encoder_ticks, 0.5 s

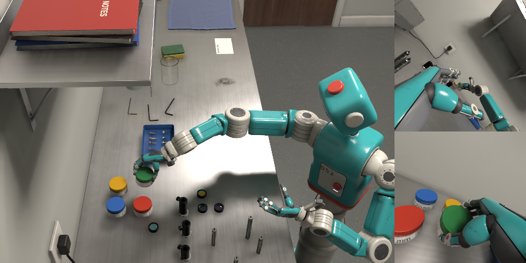R joints 102 54 -87 50 53 -49 77, 514 -412 72, 53 5 -85, 44 -87 23, 46, tips 10 3 82, 14 60 83, 2 58 82, -9 55 80, -19 55 72. L joints 39 19 -37 118 57 -20 93, 348 -64 138, -16 -90 41, -98 17 0, 63, tips 10 8 81, 14 -69 82, 3 -70 83, -8 -70 80, -19 -69 68. Torso joints 288. Camera 1072 306 1114, -54 -49 -69, -68 73 1
3209,2666,1058,2619,2652,1487,2922,46,10,3,82,14,60,83,2,58,82,-9,55,80,-19,55,72,2492,2259,1631,3395,2699,1825,3105,63,10,8,81,14,-69,82,3,-70,83,-8,-70,80,-19,-69,68,288

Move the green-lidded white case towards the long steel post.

3251,2850,1156,2909,2951,1433,2532,31,11,22,80,13,48,83,2,52,82,-8,53,80,-19,55,72,2493,2260,1630,3393,2700,1826,3105,63,10,8,81,14,-69,82,3,-70,83,-8,-70,80,-19,-69,68,288
